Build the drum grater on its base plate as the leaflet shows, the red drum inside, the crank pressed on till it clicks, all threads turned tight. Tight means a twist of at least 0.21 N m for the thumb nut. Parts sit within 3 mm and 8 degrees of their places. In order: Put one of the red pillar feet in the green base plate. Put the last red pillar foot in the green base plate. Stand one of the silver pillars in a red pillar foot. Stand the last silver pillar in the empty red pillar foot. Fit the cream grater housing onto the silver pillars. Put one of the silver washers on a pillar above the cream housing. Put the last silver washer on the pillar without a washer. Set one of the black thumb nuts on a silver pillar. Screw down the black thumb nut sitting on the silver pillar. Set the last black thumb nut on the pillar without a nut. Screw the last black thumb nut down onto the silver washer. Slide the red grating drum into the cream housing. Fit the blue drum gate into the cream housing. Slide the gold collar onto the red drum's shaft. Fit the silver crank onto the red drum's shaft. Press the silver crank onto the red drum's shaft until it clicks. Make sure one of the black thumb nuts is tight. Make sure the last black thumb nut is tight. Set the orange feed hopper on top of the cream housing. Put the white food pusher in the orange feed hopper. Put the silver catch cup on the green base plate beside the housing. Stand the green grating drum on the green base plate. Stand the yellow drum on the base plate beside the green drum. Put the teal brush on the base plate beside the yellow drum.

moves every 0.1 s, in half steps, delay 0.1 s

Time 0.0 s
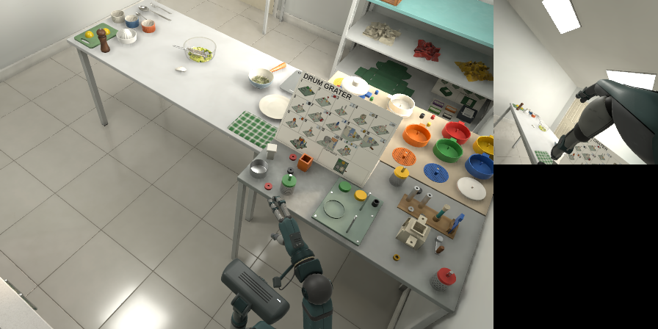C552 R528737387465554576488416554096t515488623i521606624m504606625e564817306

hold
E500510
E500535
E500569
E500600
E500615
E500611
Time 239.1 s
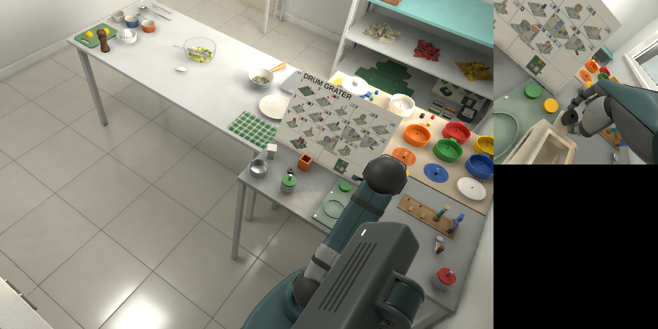C552 R636791453500600500559500581010t505528624i523563626m507544570e587673380

Rt512508498
Rt510509498i497492498
Rt506498500i498503500
Rt505495500i498506500
Rt503495500i500505500
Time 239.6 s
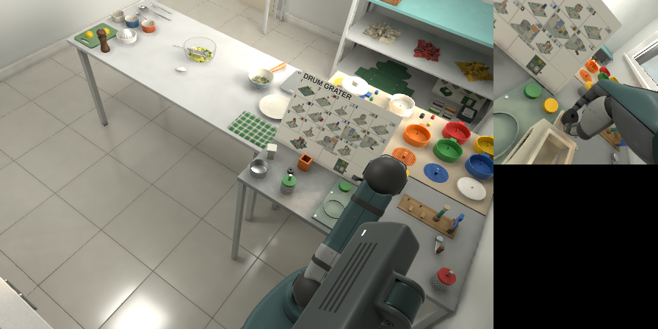C552 R636791453500600500559500581015t513524624i515566626m507544570e587673380

Rt494498500i507502500
Rt485503500i514497500
Rt482508500i517493500
Rt487509500i511492500
Rt496510500i503491499
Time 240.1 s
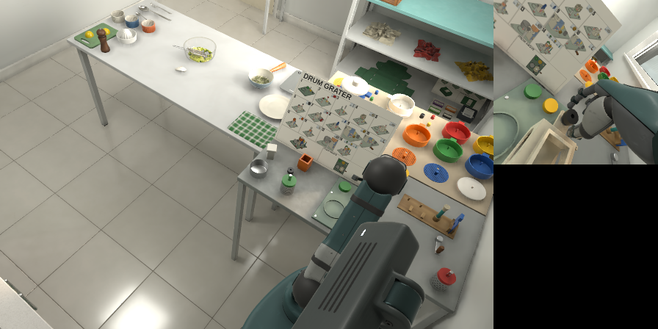C552 R636791453500600500559500581014t500525625i530566626m507544570e587673380

Rt505510500i497490499
Rt508511500i494490498
Rt508505500i495493498
Rt508504500i495494498
Rt509503499i494495497
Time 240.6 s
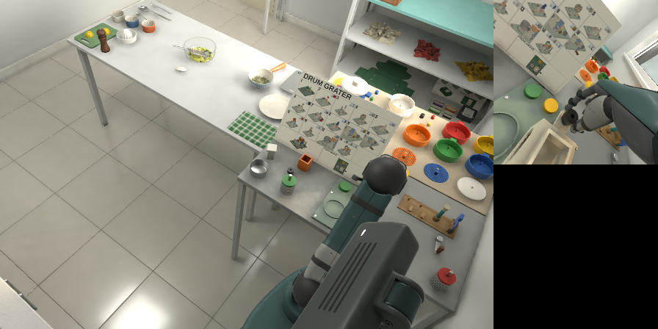C552 R636791453500600500559500581003t500533625i530559626m507544570e587673380

Rt510503499i493496498
Rt512503499i492496498
Rt513504499i492495498
Rt515505499i493494498
Rt515507499i494493498
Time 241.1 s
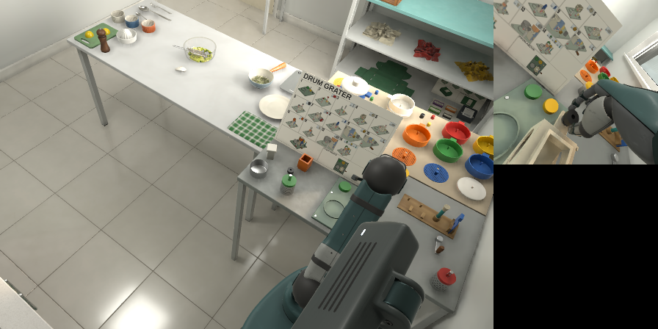C552 R636791453500600500559500581010t504528624i521563626m507544570e587673381

Rt513508498i496493498
Rt509498500i496502500
Rt508496500i497505500
Rt506496500i498505500
Rt498498500i504503500
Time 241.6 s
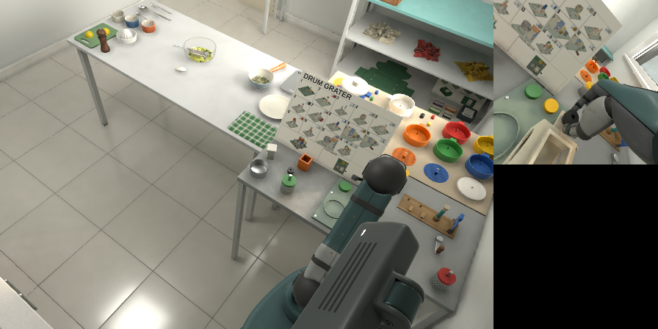C552 R636791453500600500559500581017t515523625i515567626m507544570e587673381

Rt488501500i511500500
Rt483506500i517495500
Rt484508500i515492500
Rt492509500i507491499
Rt502510499i499490498
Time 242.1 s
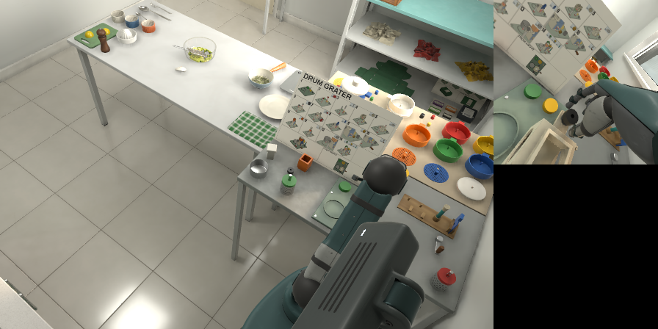C552 R636791453500600500559500581012t498527625i532564626m507544570e587673380

Rt508511499i494490497
Rt509507500
Rt508504500i495494498
Rt508503500i494495498
Rt510503499i494495498
Rt512503499i493496498
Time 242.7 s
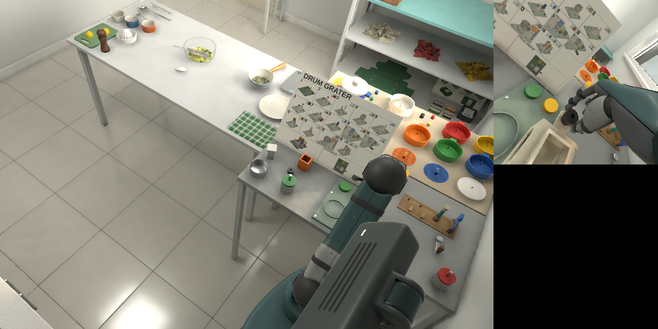C552 R636791453500600500559500581004t500533624i529559625m507544570e587673380

Rt514503499i492496498
Rt516504499i492496498
Rt516505500i492494498
Rt516505499
Rt513505499i497493498
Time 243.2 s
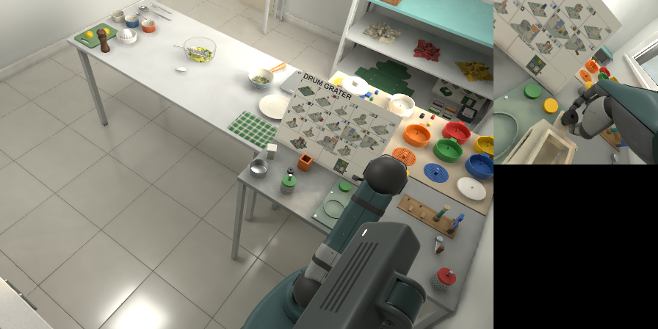C552 R636791453500600500559500581009t503529623i519563626m507544570e587673381

Rt513501500i499497499
Rt512495501i499504500
Rt512492501i499507500
R497500500t507495501
R502500499
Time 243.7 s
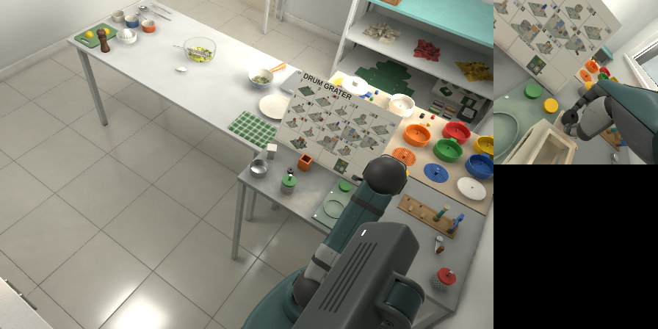C552 R636791453500600500559500581017t514523624i515567626m507544570e587673380

Rt499499500i500501500
Ri501500500
R500500500t500501500i500501500
Rt499501500i500501500m500500502
hold
Rt499499500i500503500
Ri500502500m499500502
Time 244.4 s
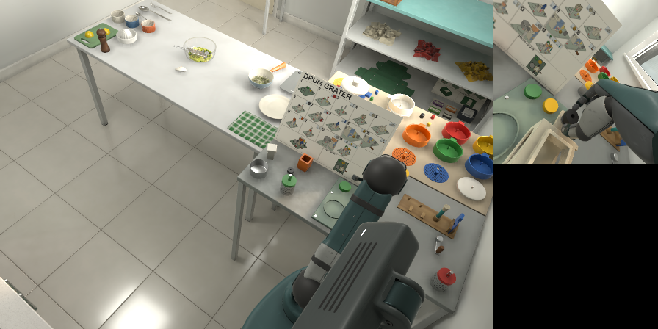C552 R636791453500600500559500581021t515522624i515572626m507544572e587673380

hold
R500502500t500499500
Rm500500501
R500502500
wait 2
R500502500
hold
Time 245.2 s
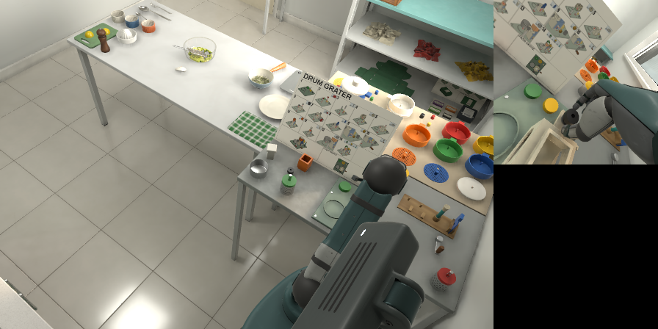C552 R636791453500600500559500581023t515520624i515574626m506544574e587673381

hold
hold
R500502500
hold
R500502500
hold
R499502498
hold
R500500500
hold
hold
Rt501499500
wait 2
Rt500504500i500495500
Ri500494500
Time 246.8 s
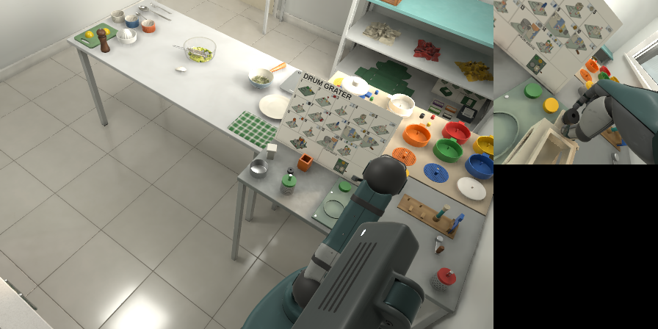C552 R636792453500600500559500581023t515520624i515574626m506544574e587673381

Rt500504500i500494500
Rt500504500i500494500
Rt500501500i500494500
Rt500499500i500494500
Rt500502500i500496499
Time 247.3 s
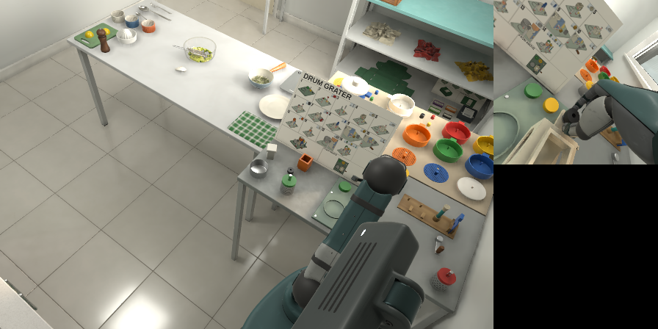C552 R636792453500600500559500581016t515524624i515566626m506544574e587673381

R500502500t500507499i501493498m500500499
R499504498t501512497i502489496m500500497
R499504498t501512497i502488496
Rt501513497i502487496m500500497
Rm500500497
R498504501m500500497
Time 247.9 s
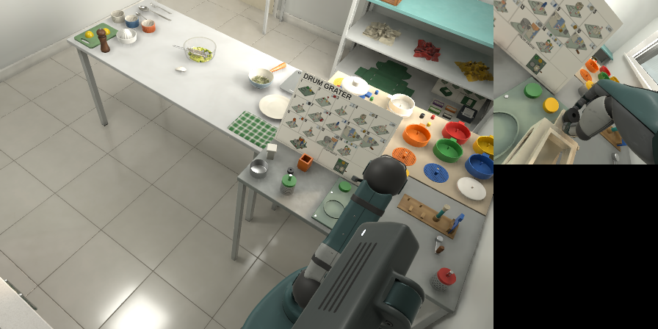C552 R636792453500600500559500581014t516525624i515564625m506544571e587673381

Rm500500497
hold
Rm500500497
hold
hold
Rm500500497
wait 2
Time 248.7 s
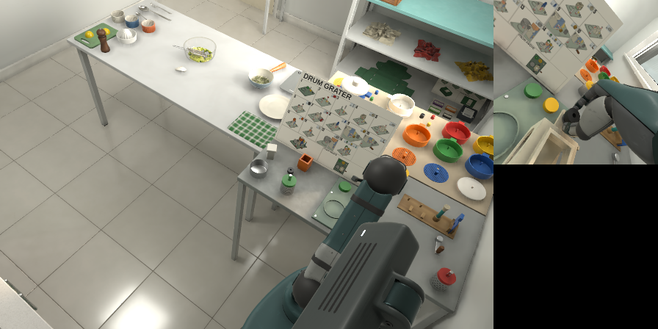C552 R636792453500600500559500581014t515525624i515564625m506544565e587673381

hold
hold
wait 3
R498498501497490492500t500507499i501493499
R497498502492478486500t500501500i500499500
R494496502488466479500t500498500i500502500
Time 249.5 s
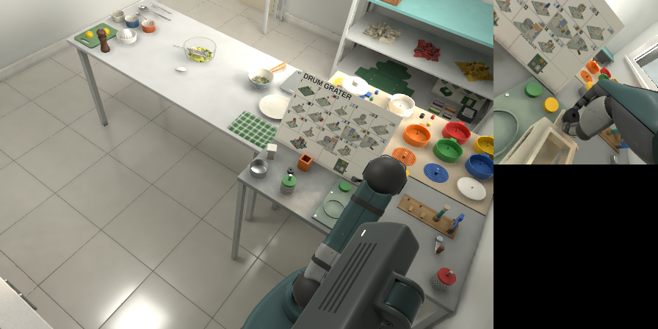C552 R636792453503600498555499583015t516525624i515565626m506544563e587673381

R491496502487460474500t499496500i500504500
R491496502489464476500
R494496502492474483500t499505500i500498500m500499511
R498496501495486491500t500506500i500498500
hold
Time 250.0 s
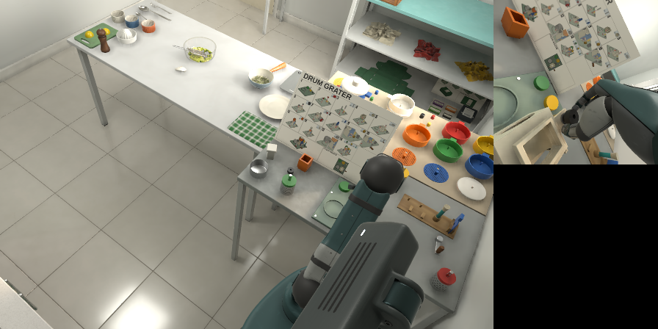C552 R635791453523597493530500595016t515524624i515567626m506543568e585672381

Rt500501500i500497499
Rt501514496i502484495m500501500
Rt503528490i505471488m500500497
R500500500501502502500t504538484i507464483
R500500500501506504500m500500497
R502498499502512509500m500500497
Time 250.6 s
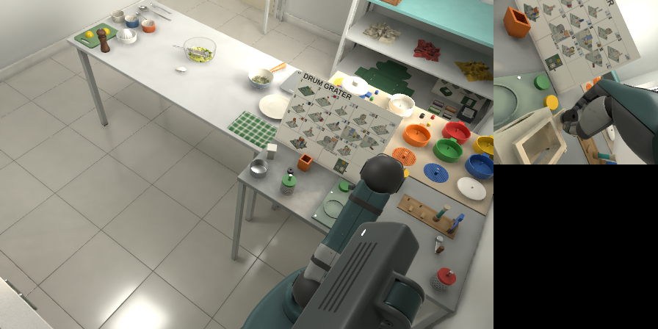C552 R635791453523597493530500595011t515527624i515564625m507543571e585672381

R503498500504518512500m500500497
R504498499505520513500t505535485i507467484m500500497
R504498499507520512500t505533487i506469486m500500497
R504500499507520512500t506531488i505471488m500500497
R503498498506518511500t507529489i505473489m500500497
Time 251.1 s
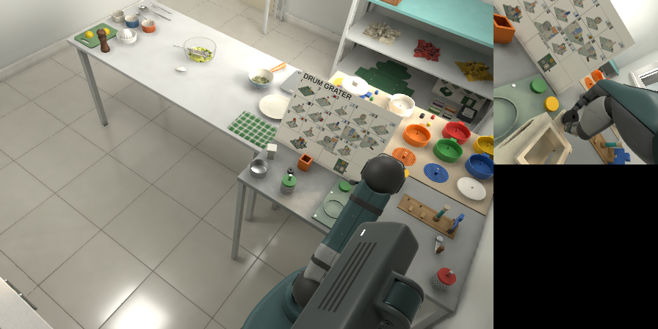C552 R635791454511599495544500590012t512527624i515564625m507543566e586673381

R503498498506516511500t507528490i504475490
R503500498505514509500t508526491i503476490m500501498
R505500496503514508500i504477491
R505498496503512508500t510525492i504478492m500501499
R505498496505514506500t511524492m500501499
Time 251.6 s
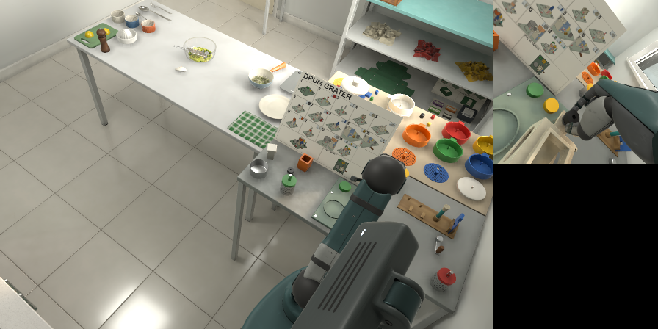C552 R635791454502600498556500583012t510527624i516564625m507544563e586673381

R505500496505514506500t511526491i503477491
R503500498505512506500t512527491i503476491
R503500498505512506500t512528490i502475490
R503500498505512506500t513530489i501473488
R503500498505514506500t513531488i501472487
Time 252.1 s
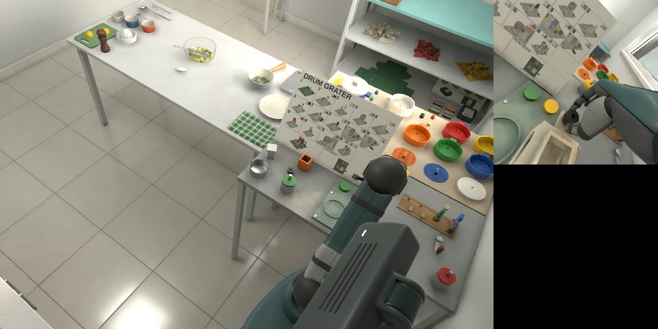C552 R636791453497600503564500577012t510527624i517564625m507545562e587673380

R505500496506514508500t513530489i504473489
R505500496505514506500t514529489i504475490
R503500498505512506500
R503500498507512505500
R503500498507512505500
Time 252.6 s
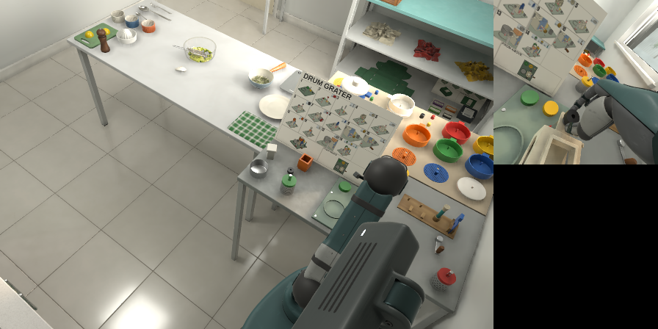C552 R636791453492599508572500570012t510527624i517564625m507545562e587673380

R505500496507512505500t516529490
R505500496505512506500
R503500498505512506500
R503500498507510505500
R503500495505510503500t517529489i502476490
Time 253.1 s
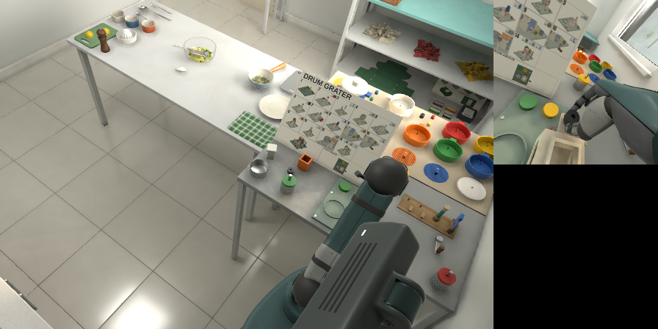C552 R636791453488598514578500563012t510527624i517564625m507545562e587672380

R505500496505510503500
Rt517529489i503477491
R503500498501504502500t515528490i504478492
hold
Rt514527490i503479492
hold
